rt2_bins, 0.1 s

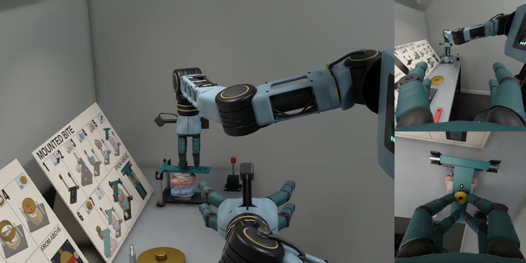R 358 -628 115, 1 0 -100, -32 -95 -1, 18, tips 19 -16 130, 19 18 130, -19 5 131, -19 -5 131. L 450 42 298, -34 -94 -7, -94 34 0, 112, tips 19 66 131, 19 -66 131, -19 -66 131, -19 66 131. Base. Camera 754 843 679, -26 -92 -30, -96 28 -3

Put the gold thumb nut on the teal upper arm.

0 131 130 128 127 128 83 249 128 128 128 128 128 128 128 128 128 128 128 128 128 128 128 128 128 128 0 128 128 128 128 128 128 128 128 128 128 128 128 128 128 128
